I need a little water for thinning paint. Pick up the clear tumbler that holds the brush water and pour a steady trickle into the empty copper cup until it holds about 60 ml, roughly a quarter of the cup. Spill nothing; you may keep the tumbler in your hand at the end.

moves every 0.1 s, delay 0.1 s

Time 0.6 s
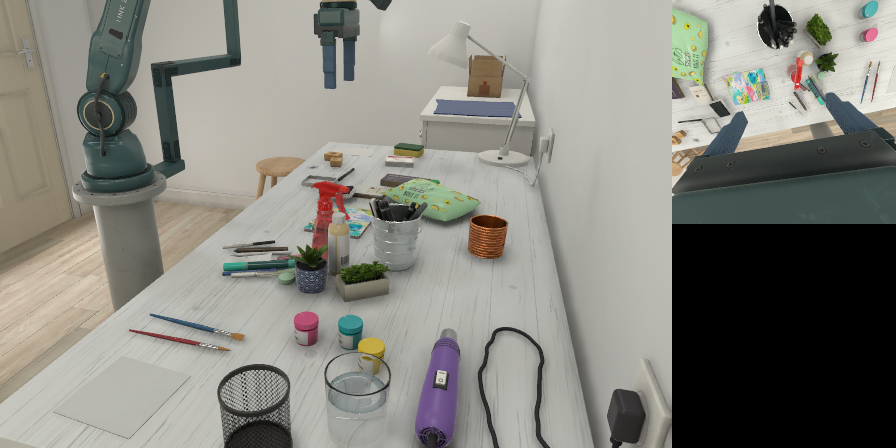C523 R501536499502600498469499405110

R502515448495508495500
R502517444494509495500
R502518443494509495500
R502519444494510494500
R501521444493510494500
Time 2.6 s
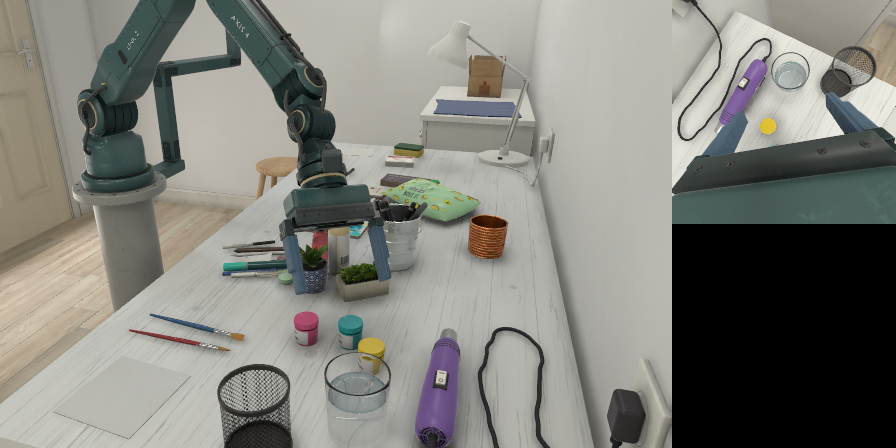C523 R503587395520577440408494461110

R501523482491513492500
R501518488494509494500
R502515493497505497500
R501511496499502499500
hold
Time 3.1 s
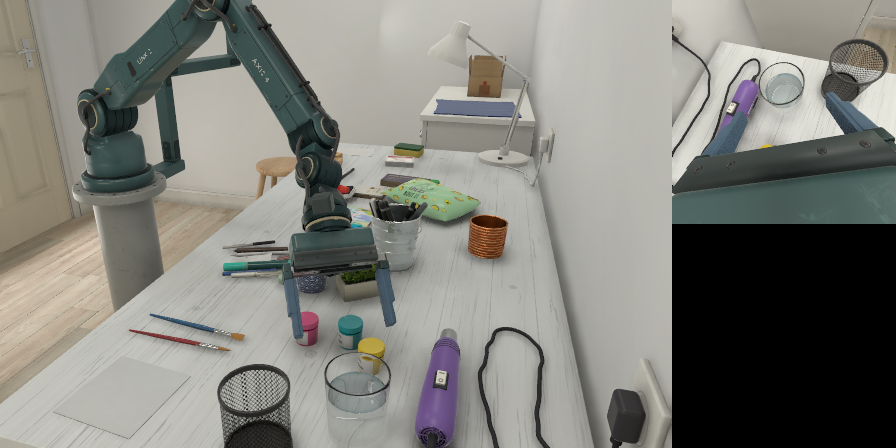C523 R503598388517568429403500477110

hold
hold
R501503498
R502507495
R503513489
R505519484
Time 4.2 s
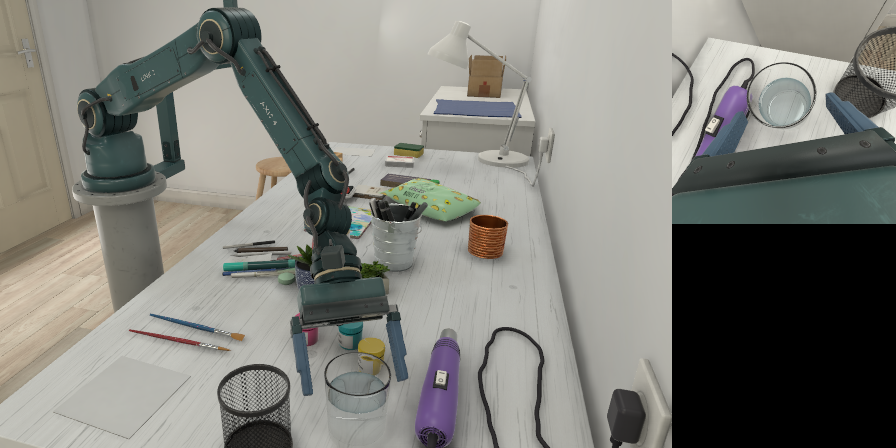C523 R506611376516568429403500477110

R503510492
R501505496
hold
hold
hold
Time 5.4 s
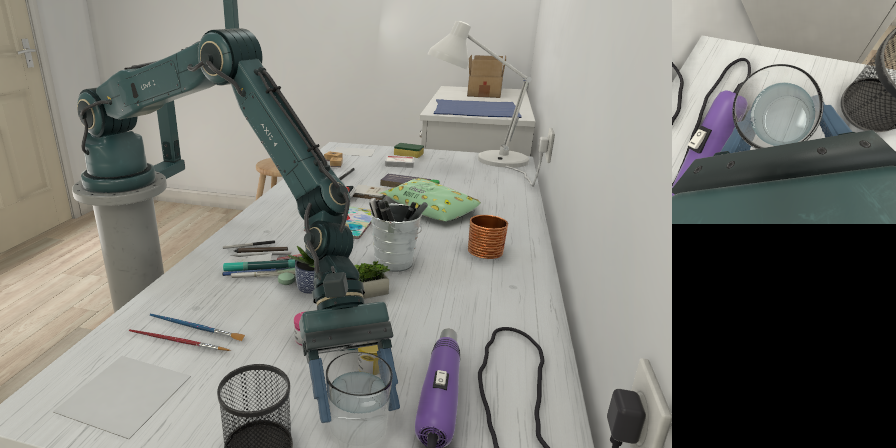C523 R507616371518568429403500476075

R500496500500500500490
R500491500
R501485500
R501479500
R501474500
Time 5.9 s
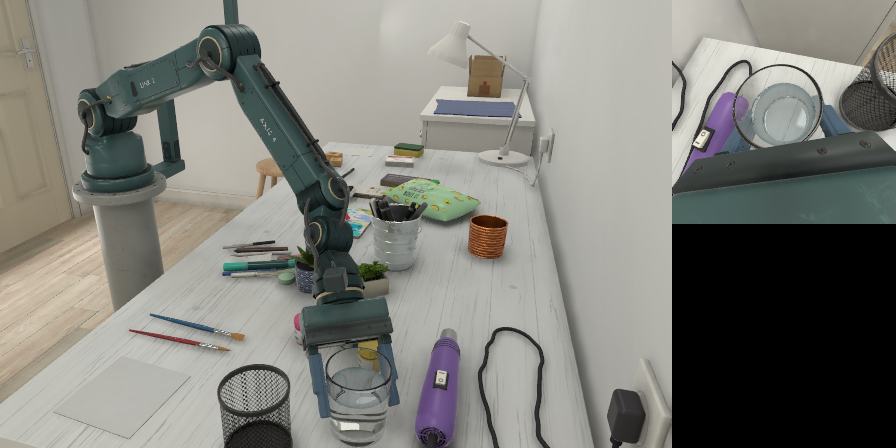C523 R507614371518568429403500476075

R500473500
R500477500
R500483500
R500488500
R500493500
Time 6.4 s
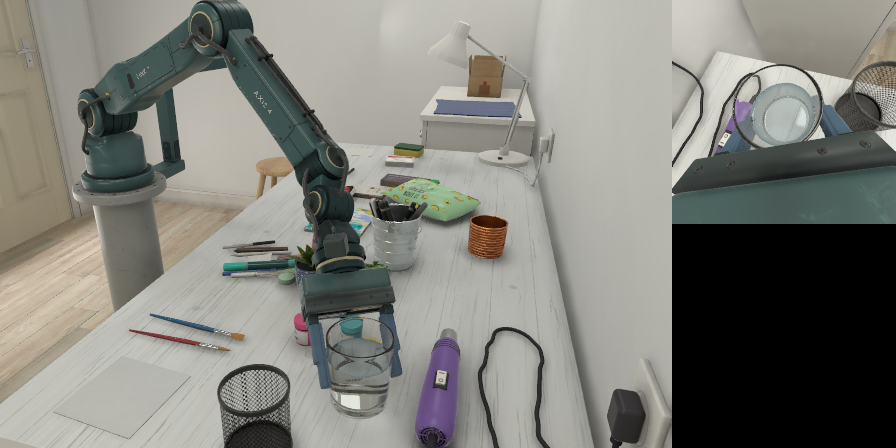C523 R508603371518568429403500476075

R500497500
hold
hold
R502497502
R504494503
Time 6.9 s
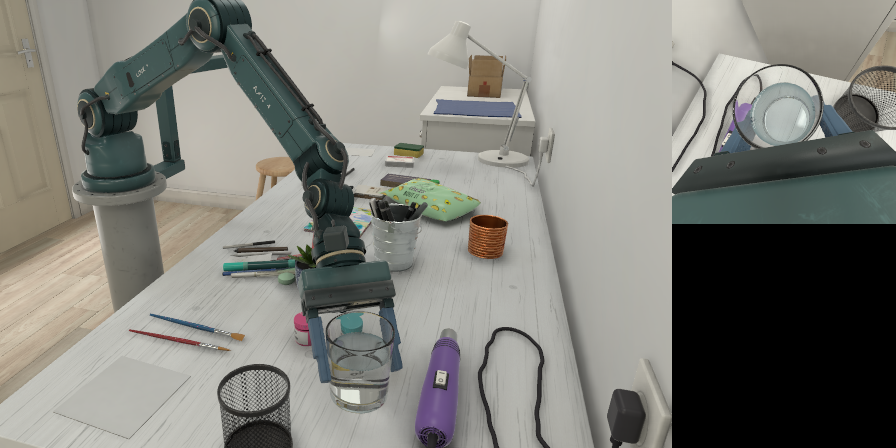C523 R507601371518568429403500476075

R507489506
R510485509
R515481515500499500500
R520478520500498500500
R524476526500496500500
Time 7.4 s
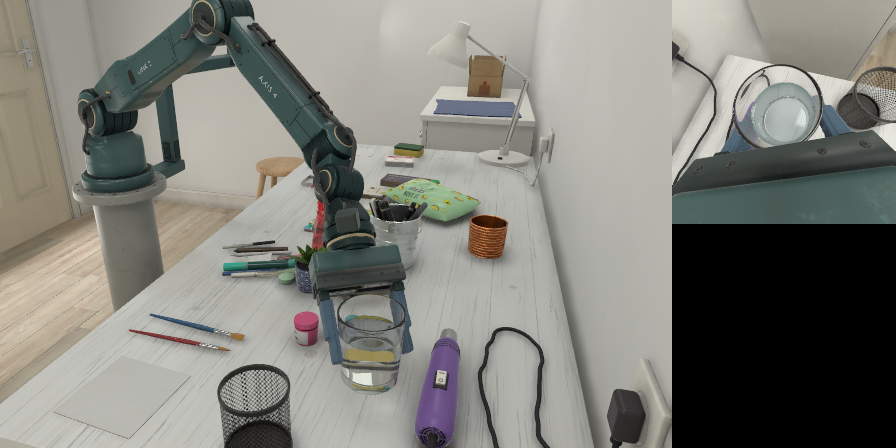C523 R512596375518568429403500476075

R528476532499495500500
R529477538499494500500
R531478542500492500500
R531481544500491500500
R531484545500491500500
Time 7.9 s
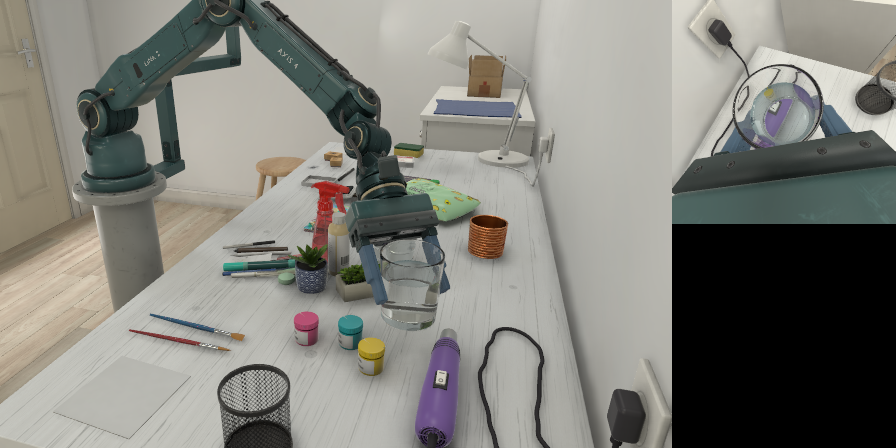C523 R526585392524568431406500467075

R531487547500491500500
R531487547500491500500
R530490548500490500500
R529492549500490500500
R529493550500490500500
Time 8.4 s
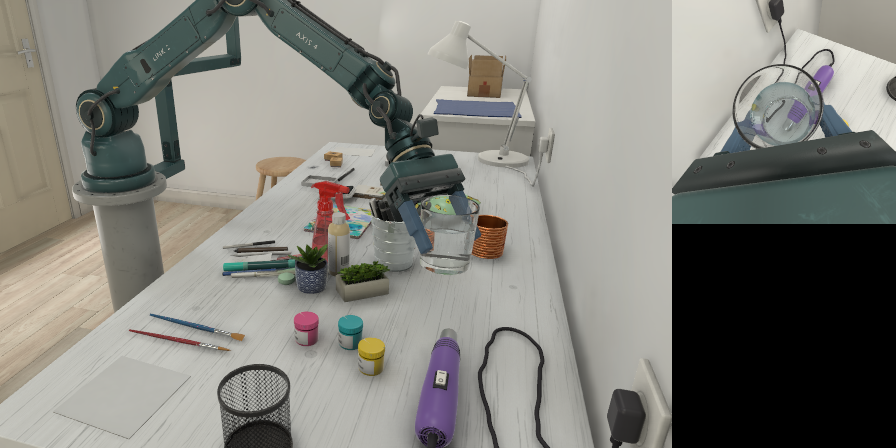C523 R540579413534568435411500454075

R528494550500490499500
R527496551500490499500
R527498551500490500500
R527499552501490500500
R526501552501490499500
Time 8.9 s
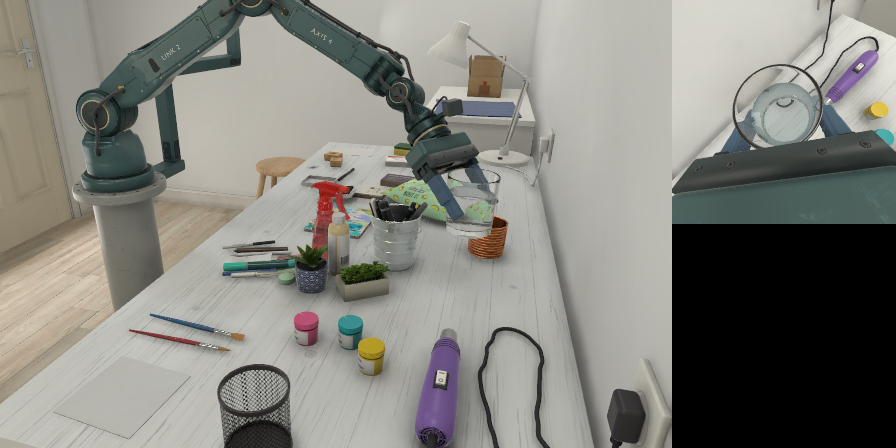C523 R556576441546568443422500437075

R526502553503490499500
R525503553505490499500
R524504553507490498500
R523506554509491497500
R522508554510491496500
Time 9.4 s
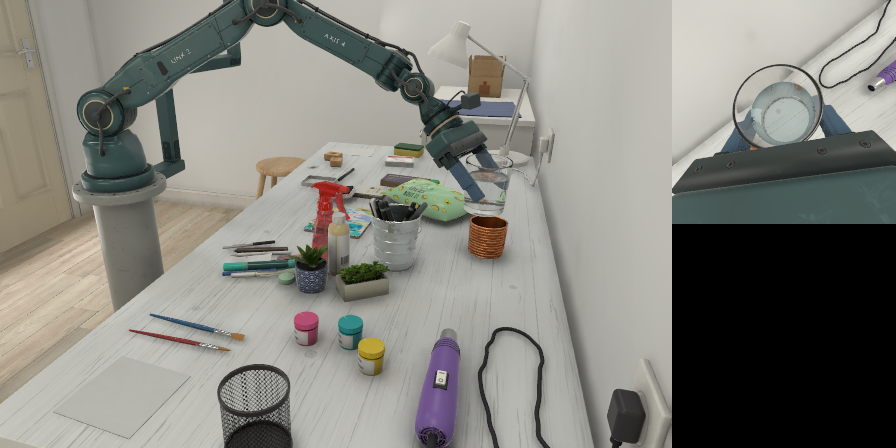C523 R570578468556571457434506425075

R522509554511492495500
R521511554511492495500
R519513554512493495500
R517514552511493495500
R514515549510494496500
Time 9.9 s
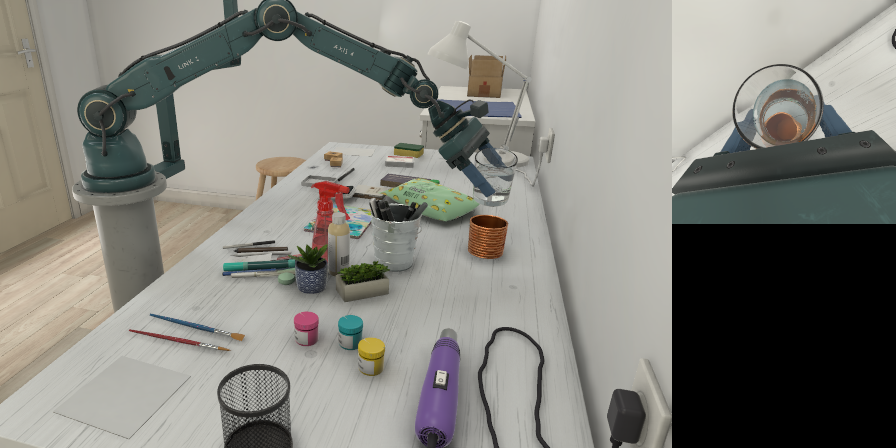C523 R581584496566572479447526419075

R511516542508496497500
R509514535506498497500
R506512527504498498500
R504510521
R502508514
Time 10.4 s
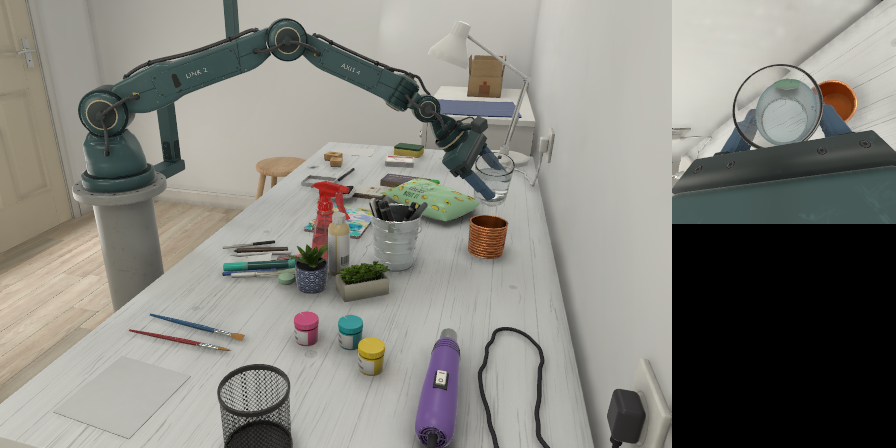C523 R587592516571570493454539420075

R501505509
hold
R500499501501500500500
hold
hold
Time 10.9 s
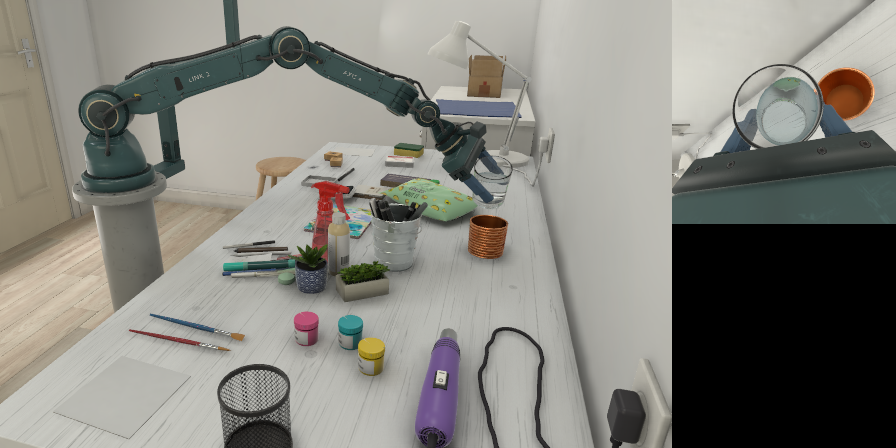C523 R588594520571570494454539420075

R499499500
hold
hold
hold
hold
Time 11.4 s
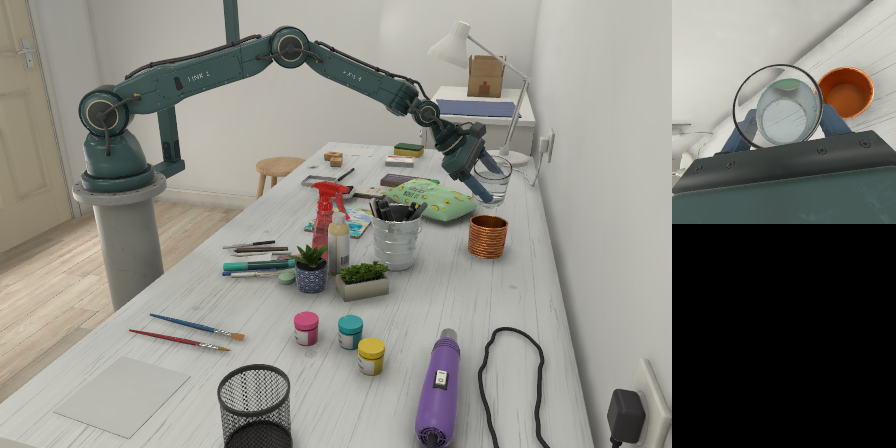C523 R587594520571570494454540421075

hold
hold
hold
hold
hold
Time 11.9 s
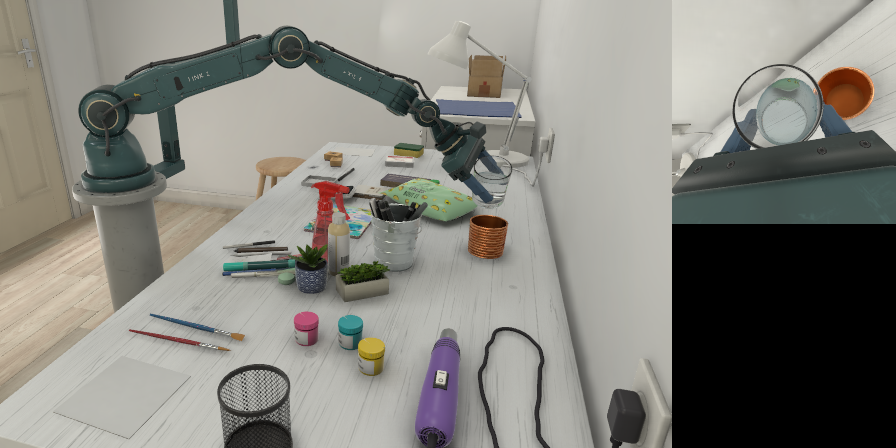C523 R587594520571570494454540421075

hold
R497503498505500498500
R495507496511500496500
R495507493516500496500
R497502494518500496500
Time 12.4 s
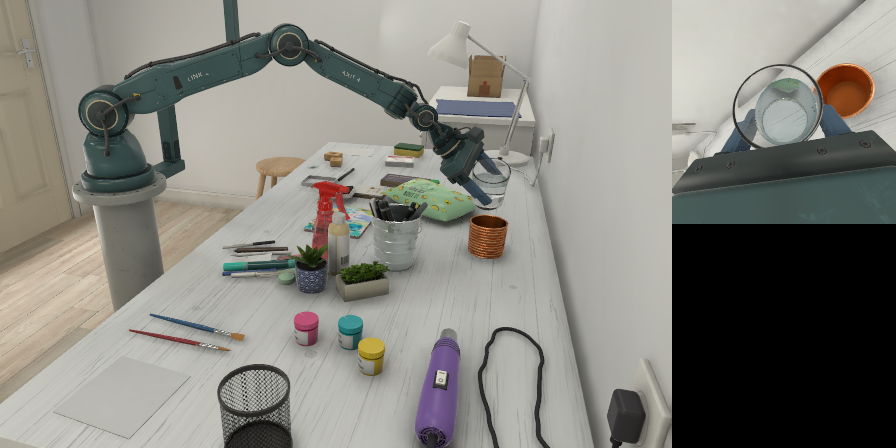C523 R586596519573569499455546424075

R498500496519500496500
R499501500518500496500
R500501501512500497500
R500500501506500498500
hold
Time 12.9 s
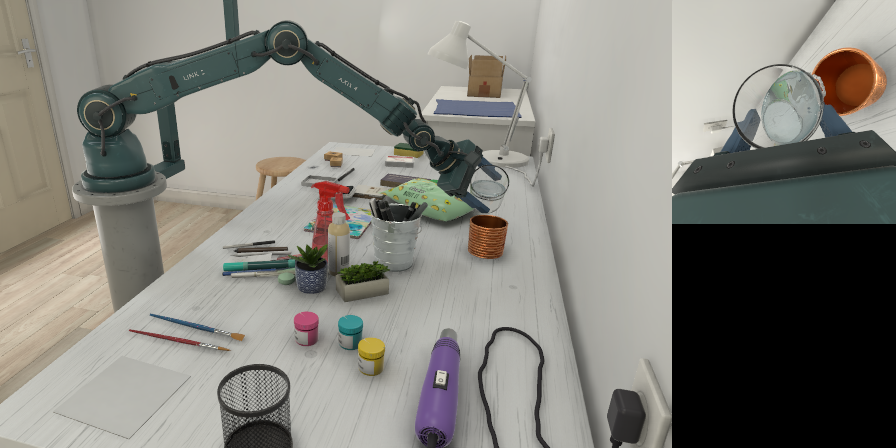C523 R586597518577561518459569441075

R500499500502500500500
R500498500502500499500
R500498499503500499500
R500498500
R500498500502500500500
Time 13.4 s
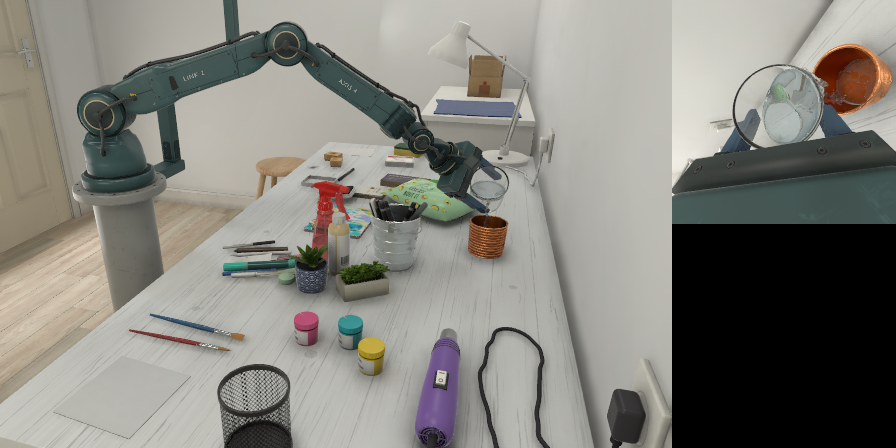C523 R586597518578559521460572444075

R500499501502500499500
R500499500503500499500
R500499500503499499500
R500498500503499499500
R500498500502500499500
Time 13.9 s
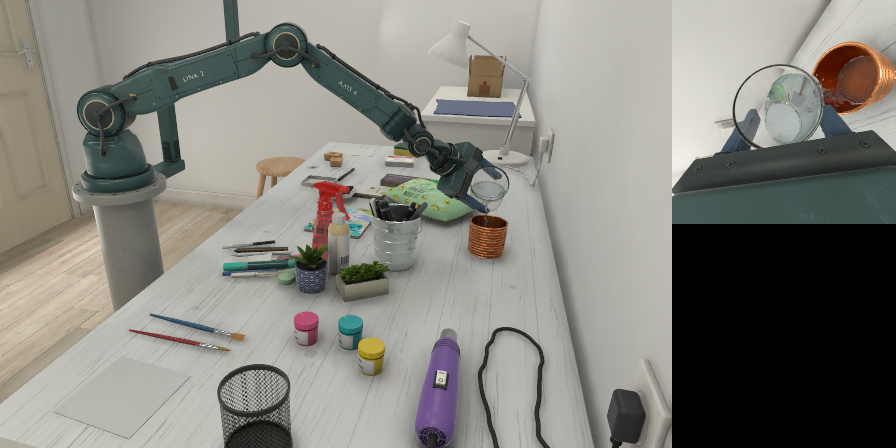C523 R586597518578558523461575447075

R499498500502500499500
R499498500502500500500
R500498500503500500500
R500499500503500499500
hold
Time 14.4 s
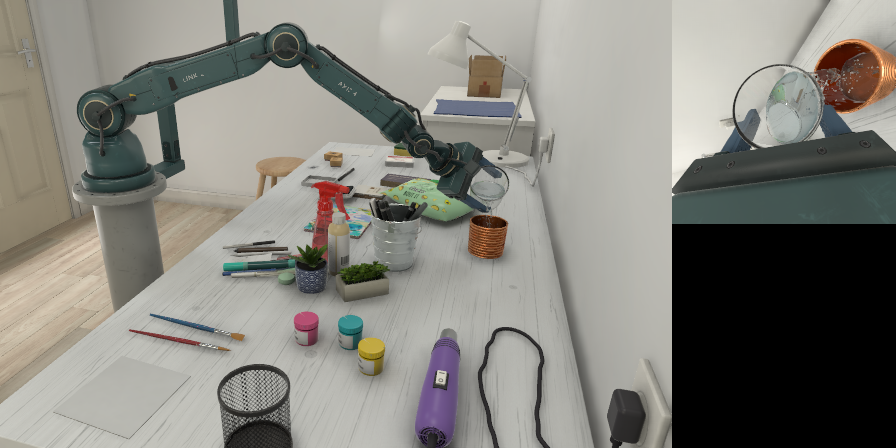C523 R586596518579556526462577450075

R500499500502500499500
R500498500503500499500
hold
R500499500501500500500
R500500501496500501500
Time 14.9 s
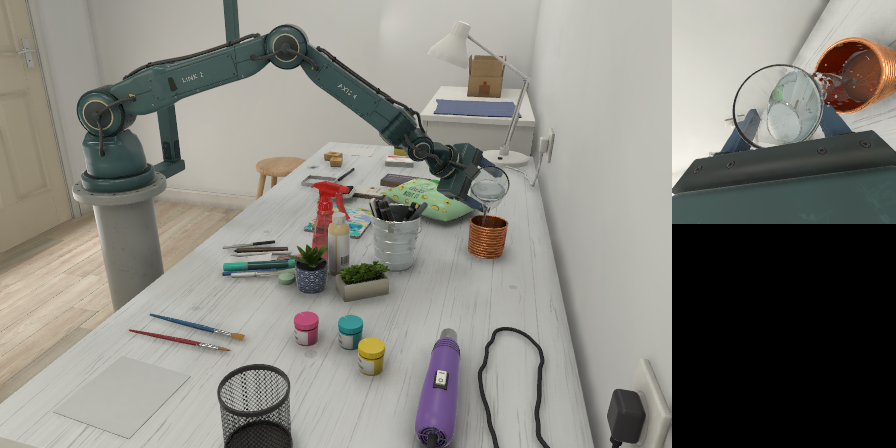C523 R586596518580554528463580453075

R500501500489500503500
R499502499484500504500
R499501498482500504500
R499495498481500504500
R499488497480501504500
